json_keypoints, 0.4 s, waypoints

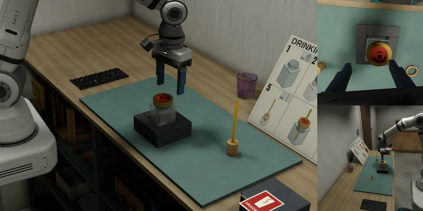R 483 -186 177, 0 0 -100, -25 97 0, 70. Camera -199 -1334 853, 43 76 -49, 88 -48 2
{"arm": {"points": [483.0, -186.1, 297.0, 493.9, -229.1, 176.8, 471.5, -142.2, 177.2]}}

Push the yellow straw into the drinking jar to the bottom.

{"arm": {"points": [569.1, -324.0, 341.7, 598.2, -357.5, 221.5, 539.0, -290.1, 221.9]}}
